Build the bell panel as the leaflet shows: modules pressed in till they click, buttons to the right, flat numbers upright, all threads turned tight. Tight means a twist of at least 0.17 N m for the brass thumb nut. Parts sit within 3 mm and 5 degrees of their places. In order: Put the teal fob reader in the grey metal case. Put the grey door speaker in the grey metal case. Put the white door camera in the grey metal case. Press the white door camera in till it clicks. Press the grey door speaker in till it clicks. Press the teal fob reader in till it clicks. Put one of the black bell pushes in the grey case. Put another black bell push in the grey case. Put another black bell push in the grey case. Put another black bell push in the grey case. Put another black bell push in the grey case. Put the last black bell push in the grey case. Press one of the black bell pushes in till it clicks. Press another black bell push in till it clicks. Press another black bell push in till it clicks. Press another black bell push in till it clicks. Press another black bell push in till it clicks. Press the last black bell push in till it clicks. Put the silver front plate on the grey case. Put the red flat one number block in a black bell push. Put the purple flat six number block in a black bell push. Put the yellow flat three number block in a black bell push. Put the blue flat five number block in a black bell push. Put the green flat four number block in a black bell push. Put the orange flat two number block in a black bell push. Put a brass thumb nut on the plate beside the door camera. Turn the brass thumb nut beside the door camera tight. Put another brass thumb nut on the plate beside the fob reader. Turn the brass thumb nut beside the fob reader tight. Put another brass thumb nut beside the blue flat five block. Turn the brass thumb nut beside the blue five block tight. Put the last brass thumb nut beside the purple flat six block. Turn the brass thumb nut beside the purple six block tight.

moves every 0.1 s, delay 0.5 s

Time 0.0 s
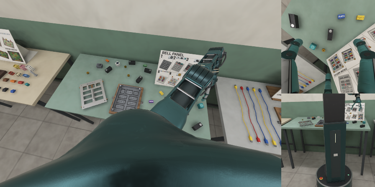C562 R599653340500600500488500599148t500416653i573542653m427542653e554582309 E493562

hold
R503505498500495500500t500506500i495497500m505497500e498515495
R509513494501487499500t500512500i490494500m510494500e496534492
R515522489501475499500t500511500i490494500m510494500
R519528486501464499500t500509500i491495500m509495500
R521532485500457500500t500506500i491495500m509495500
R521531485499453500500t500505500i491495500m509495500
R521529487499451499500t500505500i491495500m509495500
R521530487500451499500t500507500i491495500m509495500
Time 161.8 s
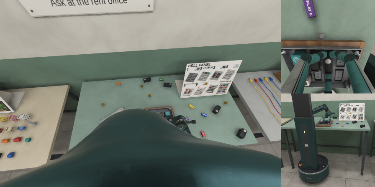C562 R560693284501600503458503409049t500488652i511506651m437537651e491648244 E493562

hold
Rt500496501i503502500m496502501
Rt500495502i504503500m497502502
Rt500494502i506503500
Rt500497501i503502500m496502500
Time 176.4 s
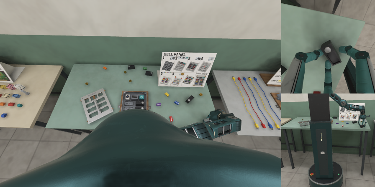C562 R628698295500600500463500407043t500476653i537521653m480512653e561620263 E493562

Ri489494499
Ri485491496
Rt500501499
Rt500502499
Rt500503498m501499499
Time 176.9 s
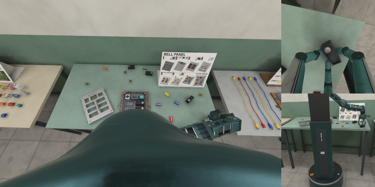C562 R628698295500600500463500407037t500476653i528516654m480512653e560620263 E493562

Rm502499499
Rt500504499
hold
hold
R500489500500500501500
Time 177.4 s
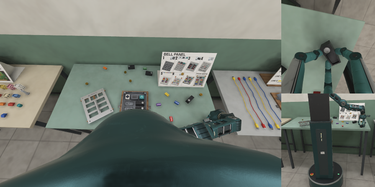C562 R628698295500600500463500407036t500476653i526515654m479512653e560620263 E493562

R500477500500499501500
R498463500500495500500
R491458501500489499500
R475463503499479498500
R459475505499469497500
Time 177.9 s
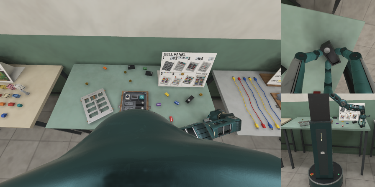C562 R628698295500600500463500407035t500476652i526515655m479512652e560620263 E493562

R448487506498462496500
R445495506498460495500
R445503507498459492500
R448508507498458488500
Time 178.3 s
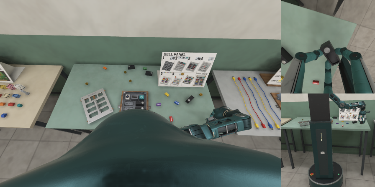C562 R626682295501600500473500404035t500476653i526515655m479512652e557623262 E493562

R454511507497458484500
R460510508497458480500
R468508509496459476500
R474504509496459474500
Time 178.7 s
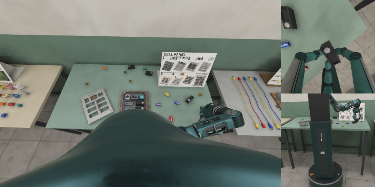C562 R605677297509600500525498403035t500476653i526515655m479512652e545633261 E493562

R478501507494459475500
R479498506492459476500
R479497505490459477500
R479497504488459479500
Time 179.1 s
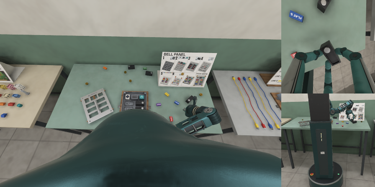C562 R588681300533594508572480434035t500476653i526515655m479512652e527643259 E493562

R478497504487459480500
R477497503485458482500
R476497501483458483500
R475498500482458485500
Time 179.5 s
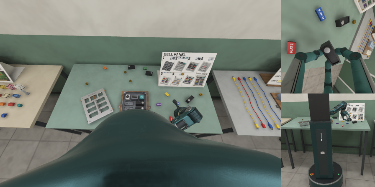C562 R579681304555579527583447486035t500476653i526515655m479512652e511647254 E493562

R474498499481458486500
R474498498480458488500
R473499497478458489500
R473499497477458490500
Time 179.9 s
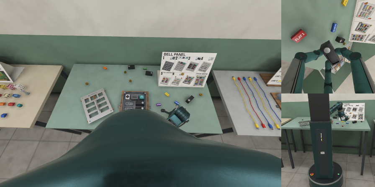C562 R570679305554571545557429542035t500476653i526515655m479512652e501648249 E493562

R472499496477458492500
R471500495476458494500
R469500496476458494500
R467500498476458495500
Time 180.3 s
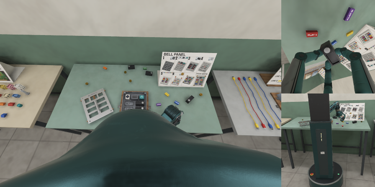C562 R559678305538576553505441580035t500476653i526515655m479512652e496648244 E493562

R464500501478457496500
R461499505480457497500
R457498510483458498500
R453497514486459498500
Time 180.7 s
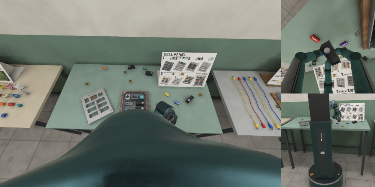C562 R546679303517589542448472581035t500476653i526515655m479512652e495648242 E493562

R449498514490461500500
R448500512492464501500
R451503508494467502500
R456507505495470502500
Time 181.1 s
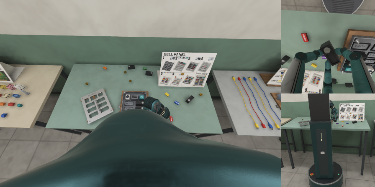C562 R531679303505598519409497540035t500476653i526515655m479512652e497648241 E493562

R469511503497474501500
R482513502498479500500
R493510501499488500500
hold
